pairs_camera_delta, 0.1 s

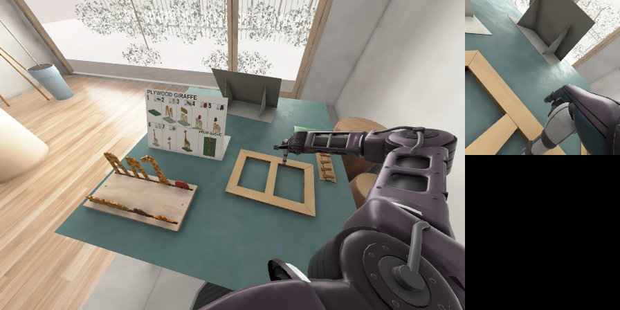R 239 1 732, 0 68 74, 13 -73 67, 60, tips 12 -10 103, 13 89 104, 5 36 64, -9 33 57, -18 32 54. Base. Head -24 48. Camera 1409, 0 -67 -75

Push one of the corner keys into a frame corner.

position x=+0 y=-1 z=-1 grip=+1 thumb thumb_x=+0 thumb_y=+0 thumb_z=+0 index index_x=+0 index_y=+0 index_z=+0 middle middle_x=+0 middle_y=+0 middle_z=-1 ring ring_x=+0 ring_y=+0 ring_z=-1 little little_x=+1 little_y=+0 little_z=-2 | base forward=+0 left=+0 turn_left=+0.0 | head pan=+0.2 tilt=+0.0
